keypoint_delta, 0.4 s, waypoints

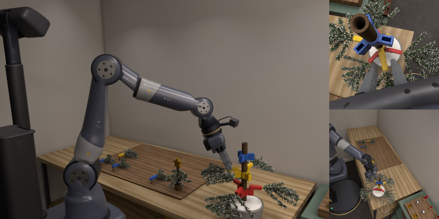R 210 374 931, 40 91 -8, -18 0 -98, 30. Base. Camera 590, -1 18 98, 100 4 0

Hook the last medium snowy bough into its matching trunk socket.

R463455542500501500492504502 B500500500
